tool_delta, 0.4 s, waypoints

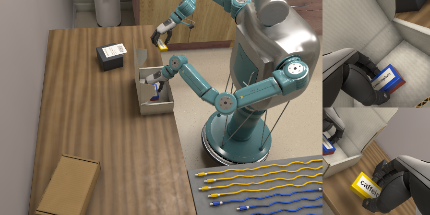R 57 1027 1227, -15 99 -7, -90 -17 -41, 37, tips 15 18 124, 21 70 125, 4 71 125. L 27 1126 987, 0 100 0, 99 0 17, 38, tips 15 -18 124, 21 -71 125, 5 -71 125. Base. Camera 1940, 5 79 62, 100 -6 0

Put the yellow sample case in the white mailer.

R501500500500500500486t501513498i499492499m500496499 L500502490500500500510t500507500i500492500m500492500 B499500500
